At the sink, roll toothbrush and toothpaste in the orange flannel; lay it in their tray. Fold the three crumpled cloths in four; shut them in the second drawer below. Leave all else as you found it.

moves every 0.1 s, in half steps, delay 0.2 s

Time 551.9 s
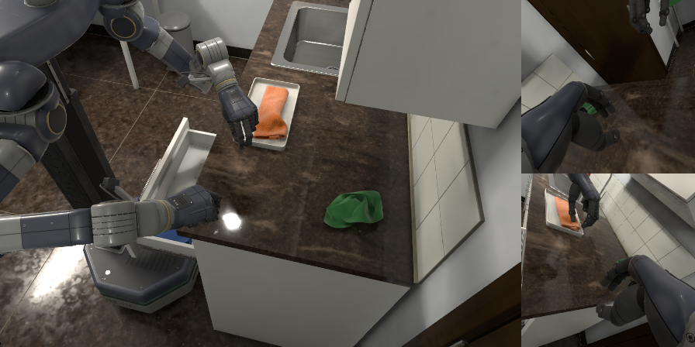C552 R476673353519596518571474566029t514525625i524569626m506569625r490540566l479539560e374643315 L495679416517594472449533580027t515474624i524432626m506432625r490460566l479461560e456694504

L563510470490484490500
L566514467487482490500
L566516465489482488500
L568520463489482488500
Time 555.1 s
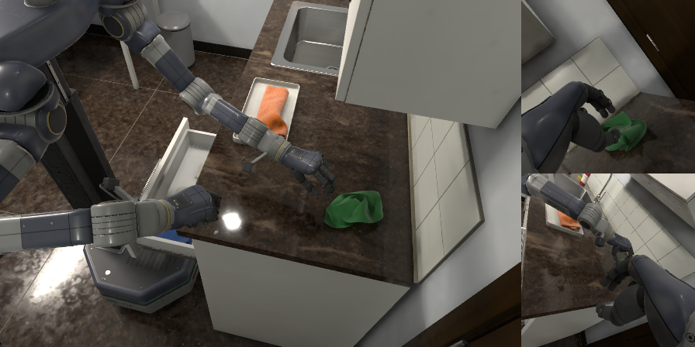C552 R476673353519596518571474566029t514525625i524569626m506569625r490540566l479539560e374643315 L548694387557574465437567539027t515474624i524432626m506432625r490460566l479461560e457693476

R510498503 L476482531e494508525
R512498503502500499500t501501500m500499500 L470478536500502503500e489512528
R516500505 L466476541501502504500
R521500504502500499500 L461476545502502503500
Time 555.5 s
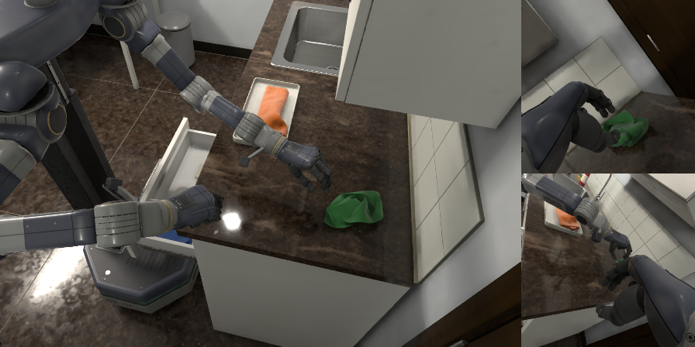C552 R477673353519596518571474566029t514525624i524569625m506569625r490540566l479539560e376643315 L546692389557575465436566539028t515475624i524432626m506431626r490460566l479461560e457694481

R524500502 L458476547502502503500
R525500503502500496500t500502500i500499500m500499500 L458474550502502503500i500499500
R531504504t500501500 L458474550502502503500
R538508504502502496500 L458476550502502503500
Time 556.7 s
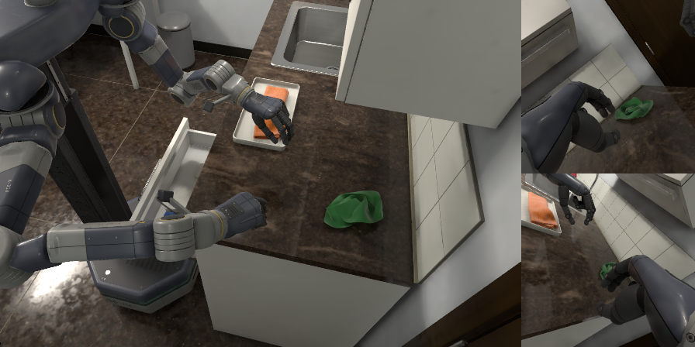C552 R503679355527593525569464562024t515527625i523566625m506566625r490540566l479539560e397650316 L520678420550579465435561546029t515475624i524431626m506431626r490460566l479461560e442704498

R553518510504502495500i500499500m500499500 L460488550502510503500
R551520511504502495500t499501500 L462488549501510504500
R548520511504500495500t500505499i500497499m500497499r500500499l500500499 L464490545500512503500
R544518512502500496500t500501500i500499500m500499500r500500501l501500500 L466490541501512502500
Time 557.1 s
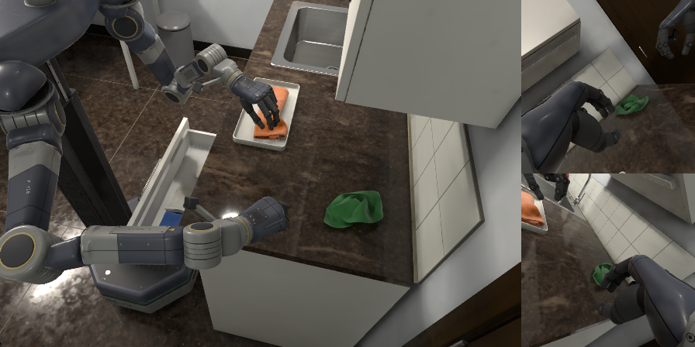C552 R516683356530591527569459560022t516528625i523565625m506566625r490540566l479539560e408654319 L511676430546581462438559552029t515475624i524431626m506431626r490460566l479461560e435706503

R542518516502502496500 L468490537501510502500
R542518518502502496500t500499500i500501500r500500501l500500501 L471492532501508502500
R543520520502500496500 L479496526501506502500
R544522522502500496500 L486496518501506502500
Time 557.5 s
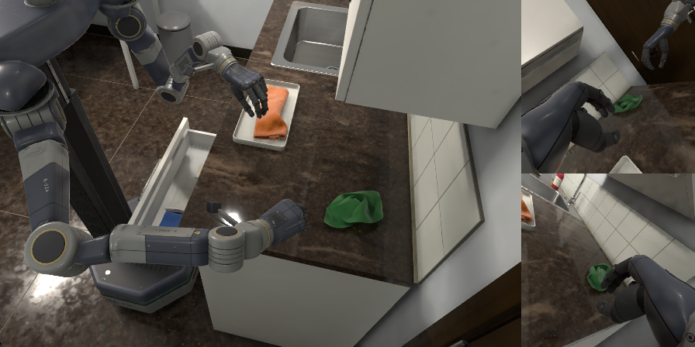C552 R526687358532590529568456559018t515531624i523564625m506564625r490540566l479539559e418657324 L504674438542581459442558556029t515475624i524431626m506431626r490460566l479461560e429708505

R544524524502500496500 L493498510
R544522524502500496500i500501500
R541522524502500496500t500504499i500499500m500498499r500500499l500500499
R537524525t499500500m500499500
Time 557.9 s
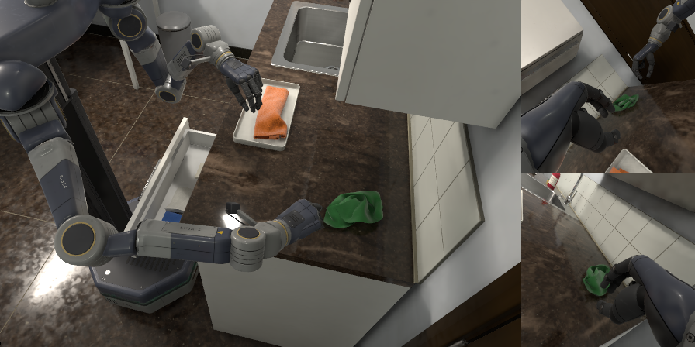C552 R537693363535588531567453558019t515530624i523564625m506564625r490540567l478539560e427660330 L500673443539582458444557560029t515475624i524431626m506431626r490460566l479461560e428708506

R531522524500502497500t500503500i500499500m500498500
R526522521500502497500t500498501m500500501l501500500
R521520517502500499500 L496498501
R515518513502500499500m500501500
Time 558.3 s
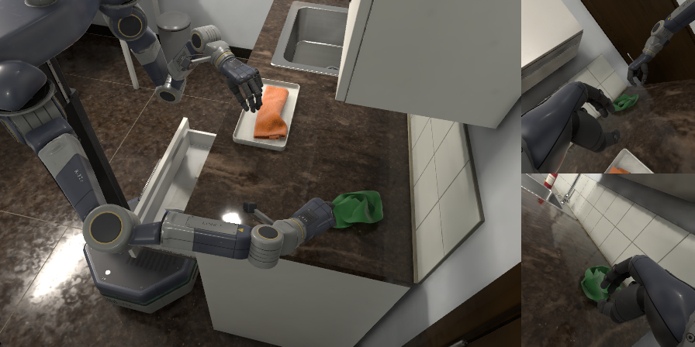C552 R546698369537587532566451557017t515532624i523564625m506563625r490540566l478539559e436662338 L500673443539582458444557560029t515475624i524431626m506431626r490460566l479461560e428708506

R509516508
R505516506
R502516506
R501514504
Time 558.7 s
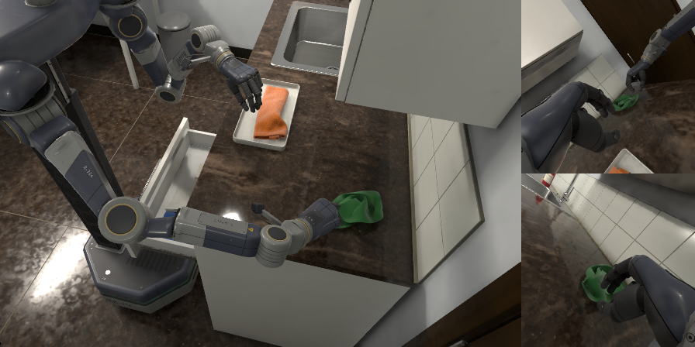C552 R551703371537587533565450557018t515530625i523564625m506563625r490540566l479539559e440663343 L500673443539582458444557560029t515475624i524431626m506431626r490460566l479461560e428708506

R500512503
R501510504
R502510506
R504508505
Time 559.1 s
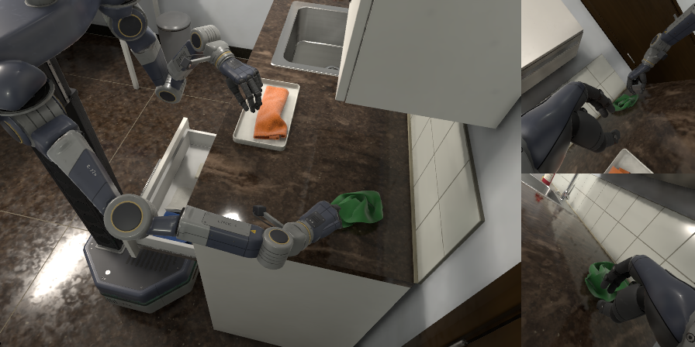C552 R551707372537587533566450557018t515530625i523564625m506563625r490540566l479539559e441665346 L500673443539582458444557560029t515475624i524431626m506431626r490460566l479461560e428708506

R502506503
R501502504
hold
hold
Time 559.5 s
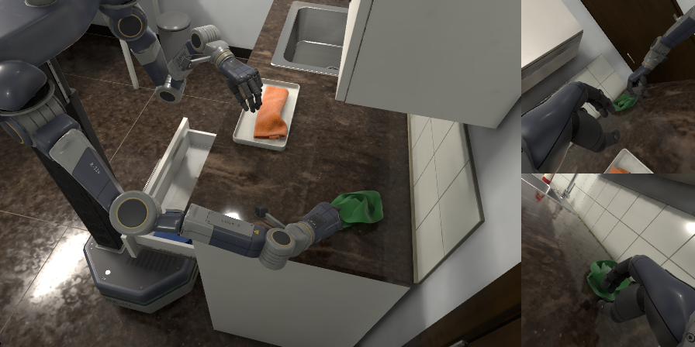C552 R553709373538587533565450557018t515530625i523564625m506563625r490540566l479539559e443665348 L500673443539582458444557560029t515475624i524431626m506431626r490460566l479461560e428708506

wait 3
R496498501
hold
hold
R501498504
R507498510
R508498511
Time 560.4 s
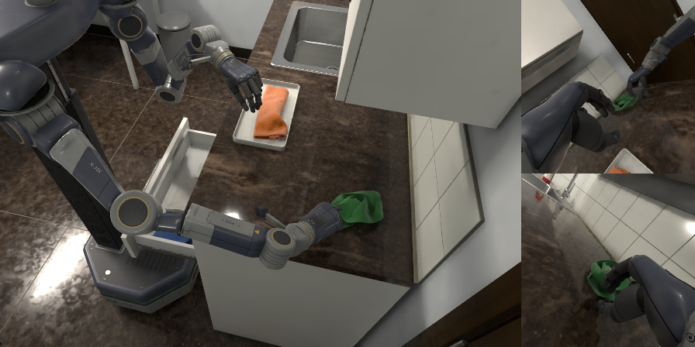C552 R553709373538587533565450557018t515530625i523564625m506563625r490540566l479539559e443665349 L500673443539582458444557560029t515475624i524431626m506431626r490460566l479461560e428708506

R506498511
hold
hold
R497498500t500502500i500497501m500498500
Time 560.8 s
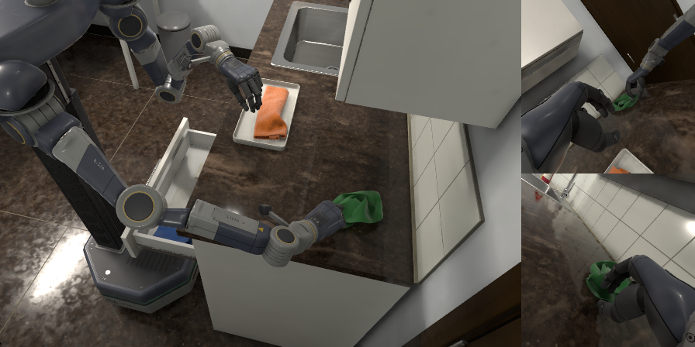C552 R555709375537587533565450557018t515530625i523564625m506563625r490540566l479539559e446664352 L500673443539582458444557560029t515475624i524431626m506431626r490460566l479461560e428708506

Rt500507498i500499500m500497499
R496500501t501513496i499495498m500494497r500500497l500500498
Rt501516495i499494497m500493497
Rm500494498r500500497l501500497
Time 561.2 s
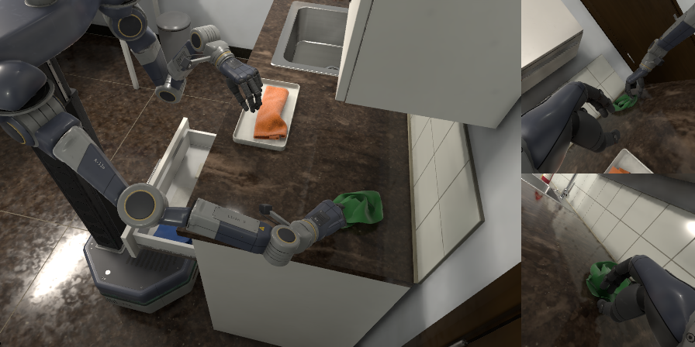C552 R555709375537587533565450557014t515532624i523562626m506562625r490540566l479539559e446664352 L500673443539582458444557560029t515475624i524431626m506431626r490460566l479461560e428708506

Rt501507497i500497499r500500497l501501497
R496500501t499489503i501501502m500500502r500500503l500500503
hold
R496500501i501500502
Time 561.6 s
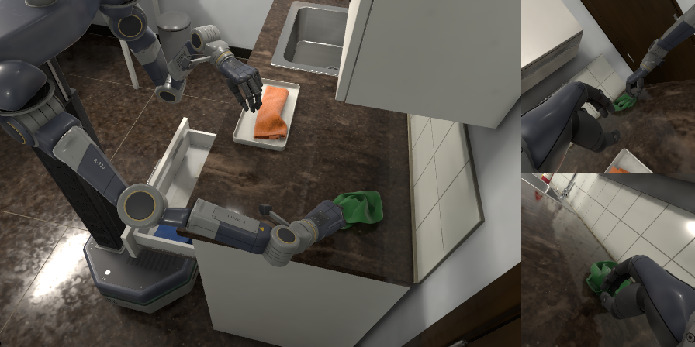C552 R555710375538587533565450557000t516544621i523558623m506556623r490540562l479539556e446664352 L500673443539582458444557560029t515475624i524431626m506431626r490460566l479461560e428708506

R496500501t500499501i500501500l500500501
Rt501507499i499498499m500498499r500501499l500500499
R496500501t501514497i499495498m499495498r500500497l501500497
Rt501516495i499493498m499493497
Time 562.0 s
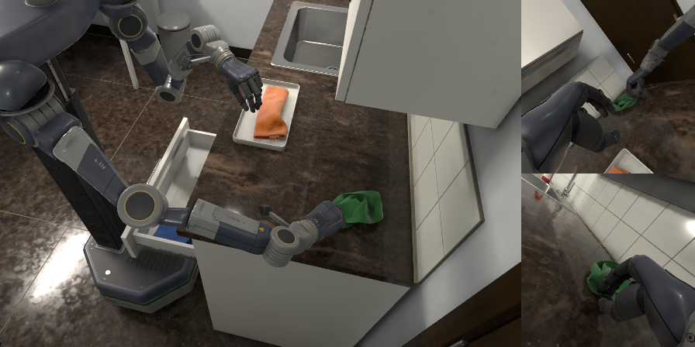C552 R555710375538587533565450557008t515535624i524559625m506557625r490540566l479539560e446664352 L500673443539582458444557560029t515475624i524431626m506431626r490460566l479461560e428708506

Ri499494498r500500497l501501497
Rt499494502i501499501m501502501r500500503l500500502
Ri501499501
Ri501498501
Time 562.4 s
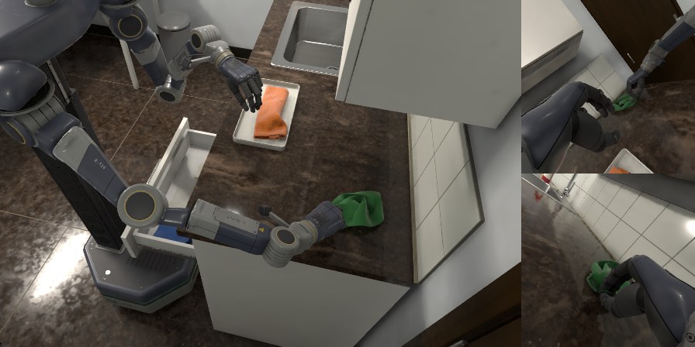C552 R555710375537587533566450557000t516542623i523555624m506555624r490540562l479539556e446664352 L500673443539582458444557560029t515475624i524431626m506431626r490460566l479461560e428708506

Ri500496501l500500501
Ri500496500
Rt500498500i500494499
Rt501505499i499496499m500498500r500500499
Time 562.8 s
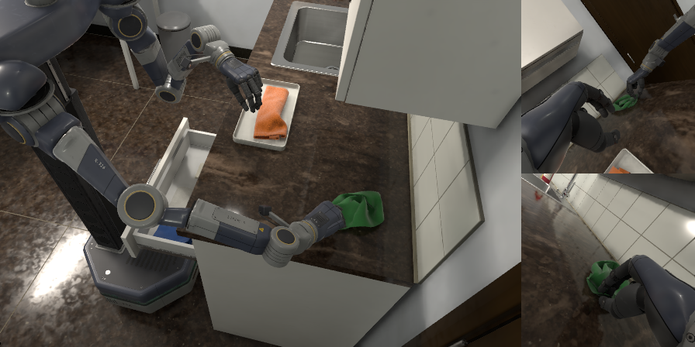C552 R555710375538587533565450557002t515537624i524553626m507557625r490540566l479539560e446664352 L500673443539582458444557560029t515475624i524431626m506431626r490460566l479461560e428708506

Rt501511497i498495498m499495498r500500497l500500498
Rt502517494i497493497m499493497l501500497
Rt502517494i497492497m499493497r500500497
Rr500500497l501501497
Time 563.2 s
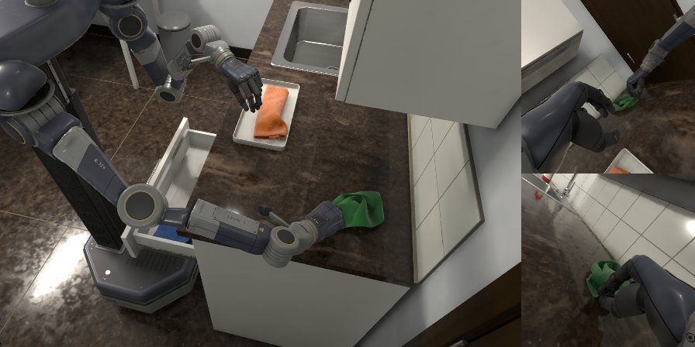C552 R555710375538587533565450557000t515540624i524550626m506554624r490540564l479539559e446664352 L500673443539582458444557560029t515475624i524431626m506431626r490460566l479461560e428708506

Ri498491496r500500497
Rm500494497r500500497l500500498
Rt503516494r500500497l500500498
Rl500500498
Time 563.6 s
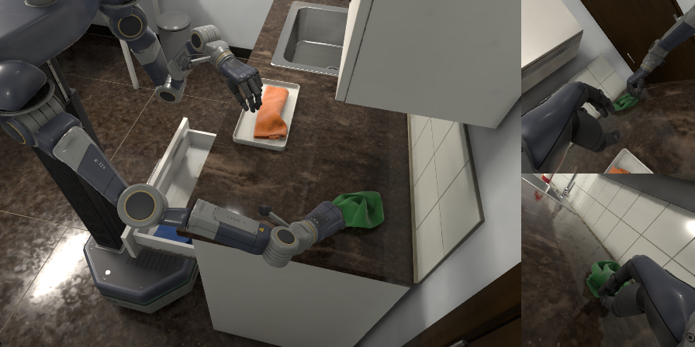C552 R555710375538587533565450557000t514541624i523549625m506553624r491540561l479540555e446664352 L500673443539582458444557560029t515475624i524431626m506431626r490460566l479461560e428708506

Rr500501497l500501498
R496496501500504497500l500501498
R494494502502510496500
R491494502504514495500r499501499l500501499
R491492502504516492500
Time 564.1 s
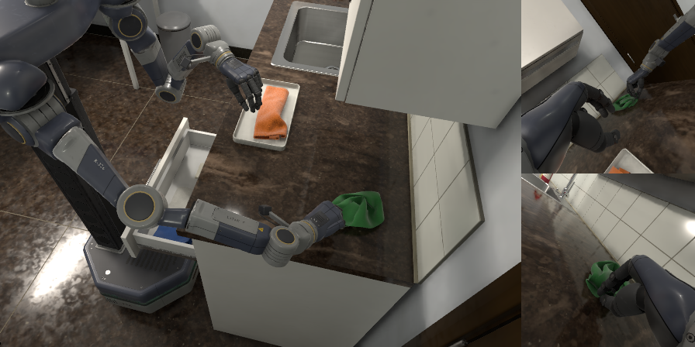C552 R555710375539586533566449556000t514541624i524549625m506553624r491541557l479540552e445665351 L500673443539582458444557560029t515475624i524431626m506431626r490460566l479461560e428708506

R491490502506520491500r499502499
R491488502506522491500
R490486503506524491500
R490486503506526488500
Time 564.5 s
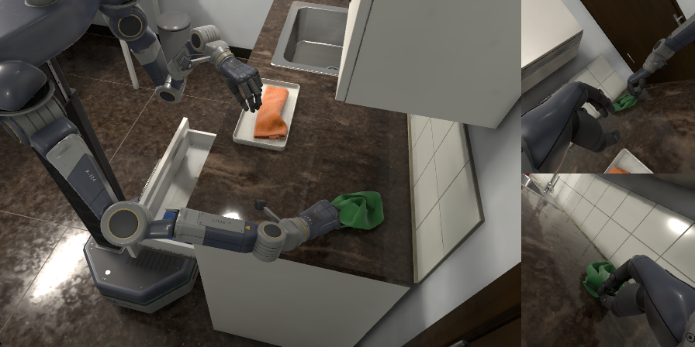C552 R554709375547583530569444546000t514541624i524549625m506553624r490542556l478541551e437671345 L500673443539582458444557560029t515475624i524431626m506431626r490460566l479461560e428708506

R490484503506526488500
R488484504504526489500
R489482506504524489500
R489482506504524489500
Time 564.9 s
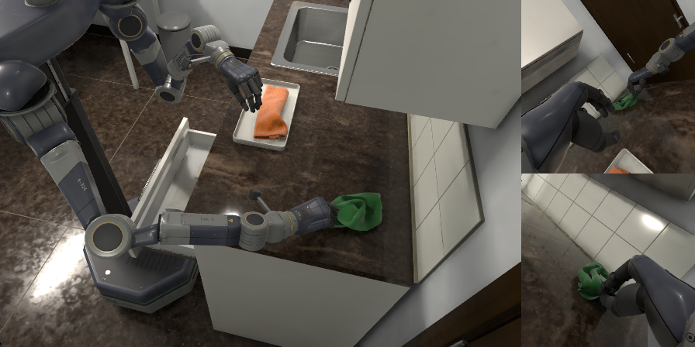C552 R553706375559578523572437529000t514541624i524549625m506553624r490543556l478541551e429675340 L500673443539582458444557560029t515475624i524431626m506431626r490460566l479461560e428708506

R491480504503524490500
R490480503501522492500e514452479
R488482504501522492500e516460488
R488482504501522492500e515474496
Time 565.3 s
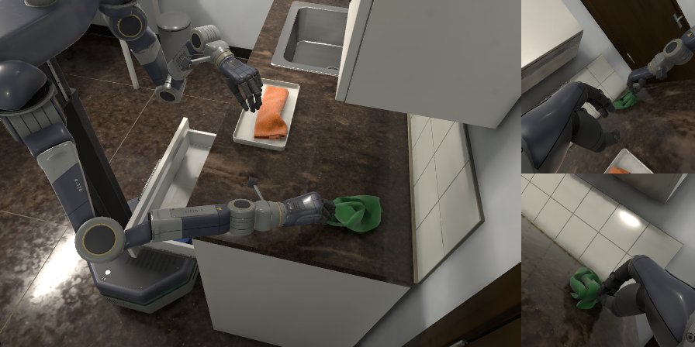C552 R551702376568572514571431514000t514541624i524549625m506553624r490543556l478541551e427671335 L500673443539582458444557560029t515475624i524431626m506431626r490460566l479461560e428708506

R489480506498522491500
R489478506498524491500
R488476507500524493500
R486476505500522493500
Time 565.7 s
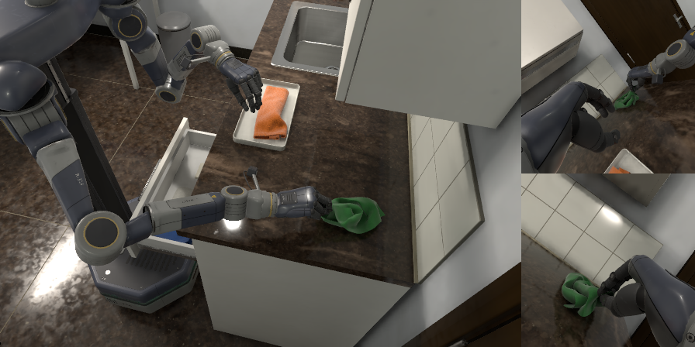C552 R549698376574567502567426502000t515542624i524549625m506553624r490543556l478541551e429664333 L500673443539582458444557560029t515475624i524431626m506431626r490460566l479461560e428708506

R486474505500520493500
R486472505498516494500e512496509
R485470507499512496500e510490503
R484466505500508497500
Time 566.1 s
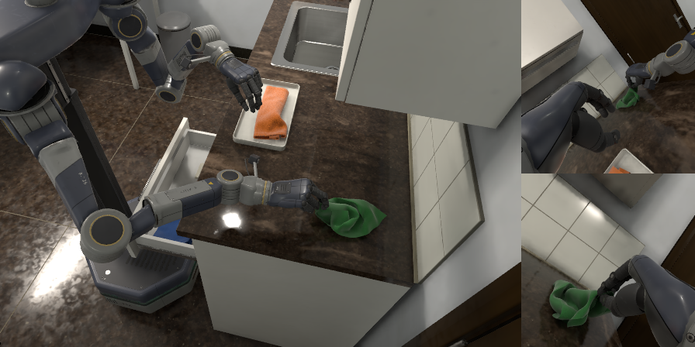C552 R547693376577563489563423491000t515542624i524549625m506553624r490543556l478541551e431666335 L500673443539582458444557560029t515475624i524431626m506431626r490460566l479461560e428708506

R485462504500504500500
R484456502500502503500
R484450502501500504500
R484442505502500509500e503454485
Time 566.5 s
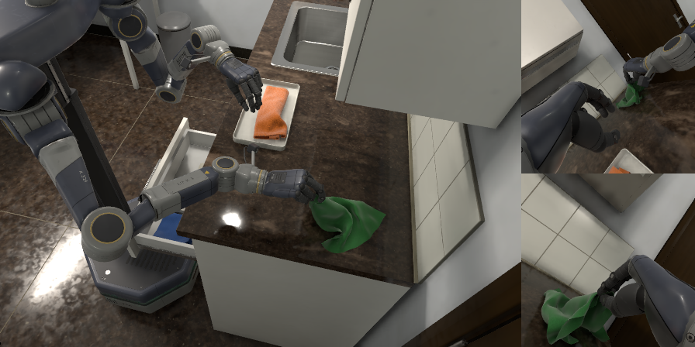C552 R544686377577562484560421487000t515542624i524549625m506553624r490543556l478541551e431663335 L500673443539582458444557560029t515475624i524431626m506431626r490460566l479461560e428708506

R484438505503500510500e506444485
R484434505503500510500e505442486
R481432505501500512500e506440491
R479430506501500512500e504438492
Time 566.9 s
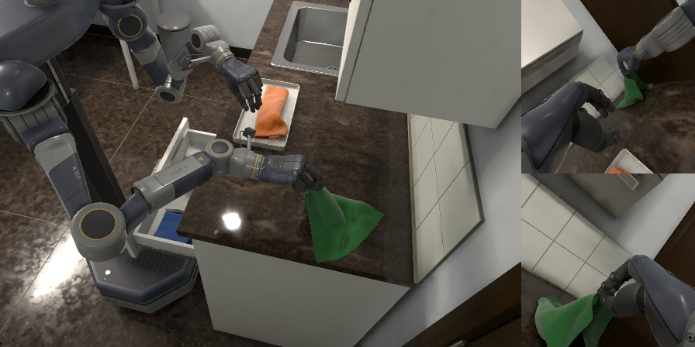C552 R540674378573566485565425486000t515542624i524549625m506553624r490543556l478541551e432654331 L500673443539582458444557560029t515475624i524431626m506431626r490460566l479461560e428708506

R479432506503500510500e500446493
R479434509502500509500e498448494
R478434507502498509500e498446497 Le495498496
R476434505502498509500e492444496
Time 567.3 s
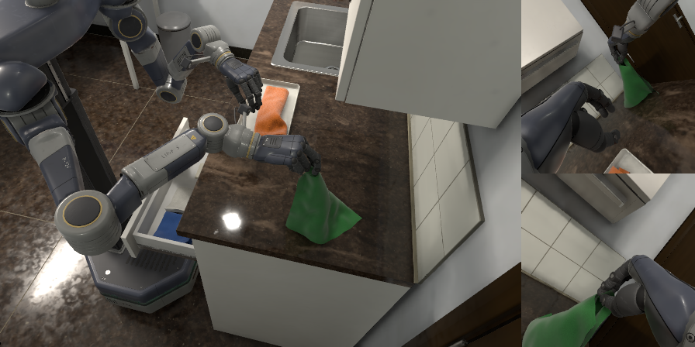C552 R536659379567573486571431485000t515542624i524549625m506553624r490543556l478541551e432641329 L500673443539582458444557560029t515475624i524431626m506431626r490460566l479461560e428708506

R475432507502498509500
R474430509502496509500
R473428508500496507500e486450498 L498498501
R472430506500494507500
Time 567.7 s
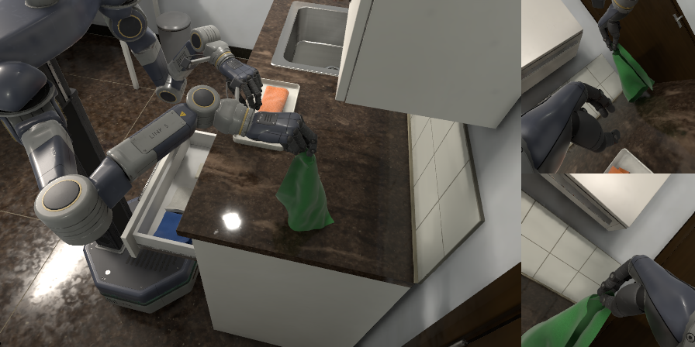C552 R532647380563577487575436485000t515542624i524549625m506553624r490543556l478541551e430629328 L500673443539582458444557560029t515475624i524431626m506431626r490460566l479461560e429708506

R470432507502494506500e493478500
R472436509502496506500e507506502
R472442509e514514505
R472448509500498503500e509502506
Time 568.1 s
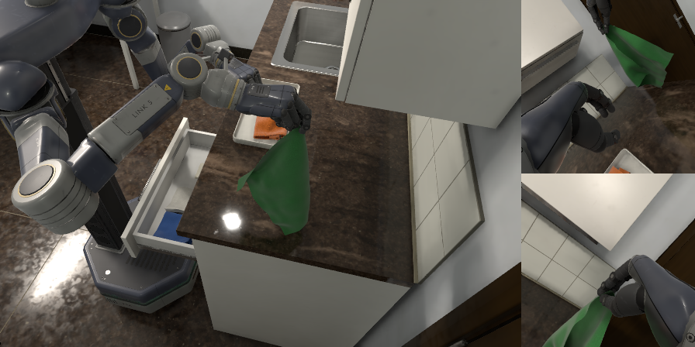C552 R525630382559581491580441487000t515542624i524549625m506553624r490543556l478541551e427621328 L500673443539582458444557560029t515475624i524431626m506431626r490460566l479461560e428708506

R470452510e506496505
R467452510e512500509
R466454511e516504511
R466458511e516502511
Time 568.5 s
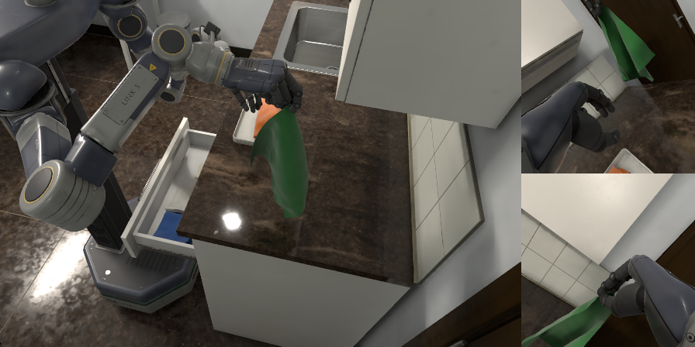C552 R519618384557582492581443489000t515542624i524549625m506553624r490543556l478541551e429621329 L500673443539582458444557560029t515475624i524431626m506431626r490460566l479461560e428708506

R469462511e509492508
R470466510e513498510
R474472509e516504511
R482482506e512502509
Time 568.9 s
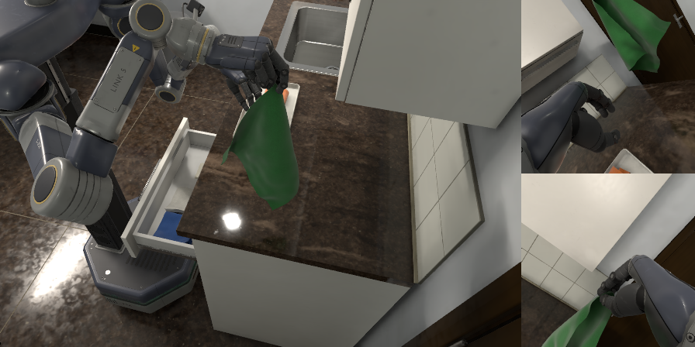C552 R512609386557582492581443489000t515542624i524549625m506553624r490543556l478541551e432621331 L500673443539582458444557560029t515475624i524431626m506431626r490460566l479461560e428708506

R490490503e506502505
hold
hold
hold
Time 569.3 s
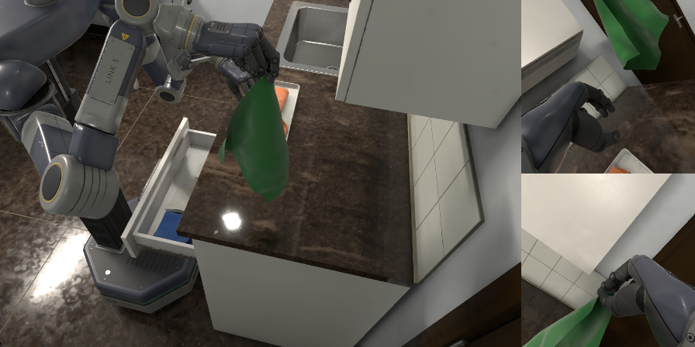C552 R508605387557582492581443489000t515542624i524549625m506553624r490543556l478541551e434621333 L500673443539582458444557560029t515475624i524431626m506431626r490460566l479461560e428708506

hold
hold
hold
hold
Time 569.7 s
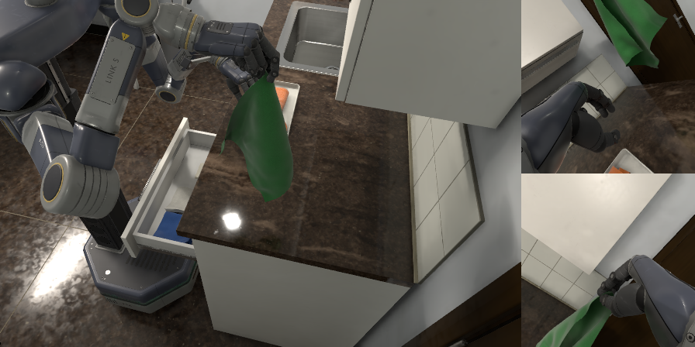C552 R508604387557582492581443489000t515542624i524549625m506553624r490543556l478541551e434621333 L500673443539582458444557560029t515475624i524431626m506431626r490460566l479461560e428708506

hold
hold
hold
hold
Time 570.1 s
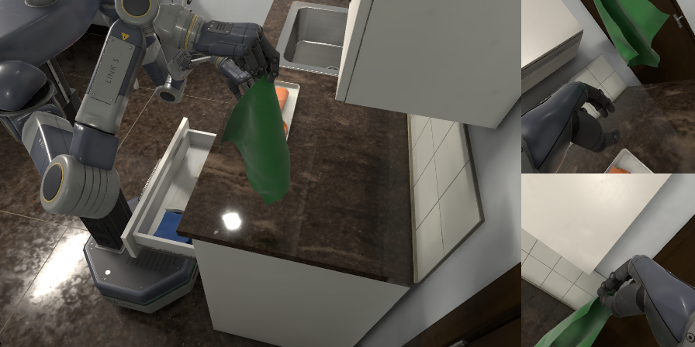C552 R508604387557582492581443489000t515542624i524549625m506553624r490543556l478541551e434621333 L500673443539582458444557560029t515475624i524431626m506431626r490460566l479461560e428708506

hold
hold
hold
hold
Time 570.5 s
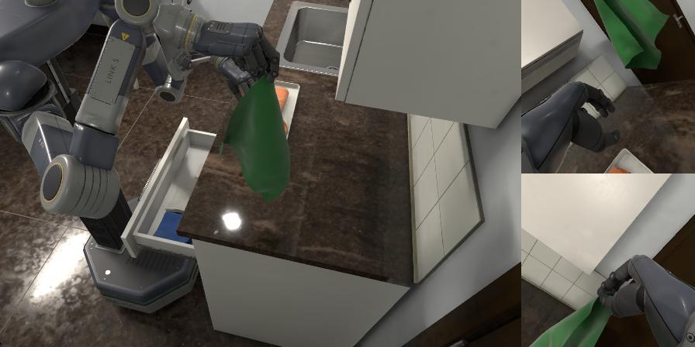C552 R508604387557582492581443489000t515542624i524549625m506553624r490543556l478541551e434621333 L500673443539582458444557560029t515475624i524431626m506431626r490460566l479461560e428708506

hold
hold
hold
hold
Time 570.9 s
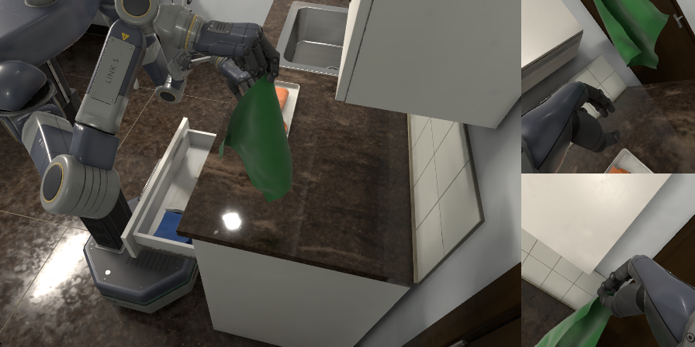C552 R508604387557582492581443489000t515542624i524549625m506553624r490543556l478541551e434621333 L500673443539582458444557560029t515475624i524431626m506431626r490460566l479461560e428708506

hold
hold
hold
hold
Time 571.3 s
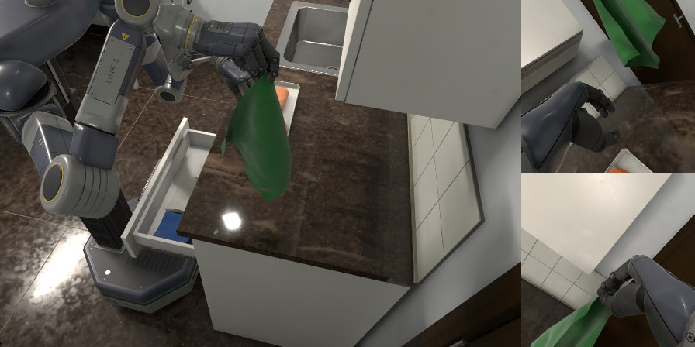C552 R508604387557582492581443489000t515542624i524549625m506553624r490543556l478541551e434621333 L500673443539582458444557560029t515475624i524431626m506431626r490460566l479461560e428708506

hold
hold
hold
hold
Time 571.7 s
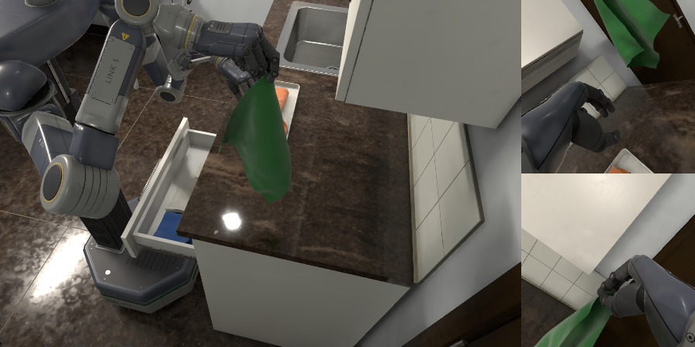C552 R508604387557582492581443489000t515542624i524549625m506553624r490543556l478541551e434621333 L500673443539582458444557560029t515475624i524431626m506431626r490460566l479461560e428708506

hold
hold
hold
hold
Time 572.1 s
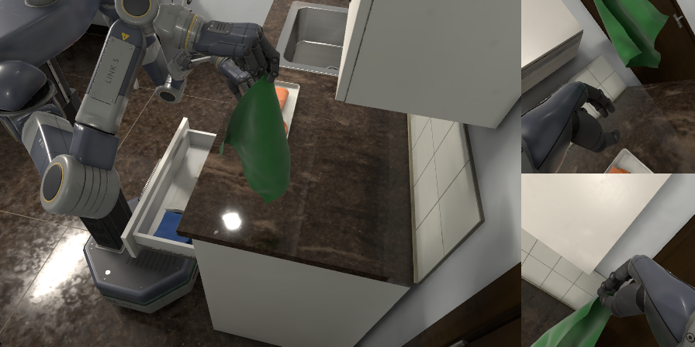C552 R508604387557582492581443489000t515542624i524549625m506553624r490543556l478541551e434621333 L500673443539582458444557560029t515475624i524431626m506431626r490460566l479461560e428708506

hold
hold
hold
hold
